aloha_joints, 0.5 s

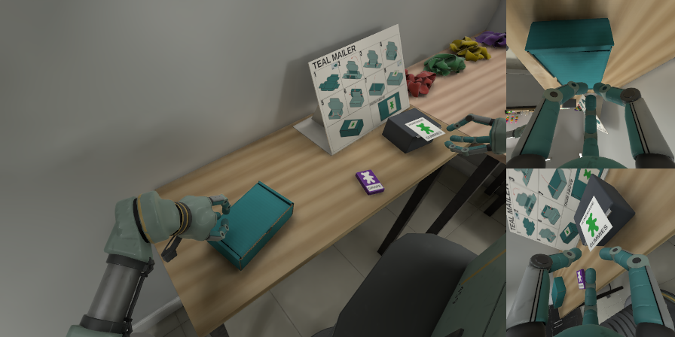R joints 101 140 -109 120 -74 35 -42, 245 -575 109, 87 5 -50, -50 17 -85, 33, tips 0 -24 147, 21 12 146, -21 12 146. L joints 71 39 -66 101 -109 80 65, 524 61 116, 9 -63 -77, 86 43 -26, 11, tips 0 14 147, 12 -7 147, -12 -7 146. Torso joints 361. Base. Camera 200 252 675, 49 -46 -74, -71 -70 -4
[1.239, 0.677, -1.154, 1.759, -1.894, 1.393, 1.133, 0.08, 0.000, 0.014, 0.147, 0.012, -0.007, 0.147, -0.012, -0.007, 0.146, 1.756, 2.440, -1.910, 2.092, -1.295, 0.614, -0.738, 0.23, 0.000, -0.024, 0.147, 0.021, 0.012, 0.146, -0.021, 0.012, 0.146, 0.361, 0.000, 0.000, 0.000]

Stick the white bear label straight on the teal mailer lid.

[1.238, 0.677, -1.154, 1.759, -1.895, 1.393, 1.133, 0.08, 0.000, 0.014, 0.147, 0.012, -0.007, 0.147, -0.012, -0.007, 0.147, 1.843, 2.360, -2.037, 1.989, -1.295, 0.564, -0.774, 0.23, 0.000, -0.025, 0.147, 0.021, 0.012, 0.146, -0.021, 0.013, 0.146, 0.361, 0.000, 0.000, 0.000]
